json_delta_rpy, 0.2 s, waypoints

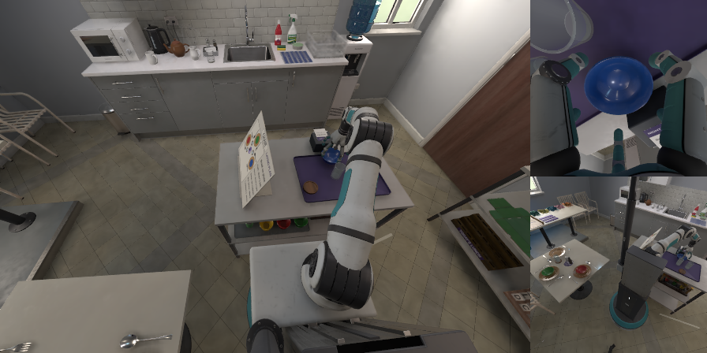R 710 -290 192, 5 0 -100, 100 1 5, 139, tips 0 -77 147, 74 -24 147, 45 63 146, -46 62 147, -73 -24 146. Base. Head -5 54. Camera 16 179 947, 58 -5 -81, -9 -100 0

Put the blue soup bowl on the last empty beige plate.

{"arm": {"position": {"x": -0.3, "y": -0.8, "z": -31.6}, "rotation": {"roll": -0.1, "pitch": -0.1, "yaw": 0.0}, "thumb": {"thumb_x": 0.0, "thumb_y": -0.3, "thumb_z": -0.3}, "index": {"index_x": 0.3, "index_y": -0.2, "index_z": -0.1}, "middle": {"middle_x": 0.2, "middle_y": 0.3, "middle_z": -0.1}, "ring": {"ring_x": -0.3, "ring_y": 0.2, "ring_z": -0.1}, "little": {"little_x": -0.4, "little_y": -0.1, "little_z": -0.1}}, "head": {"pan": -0.7, "tilt": -0.1}}
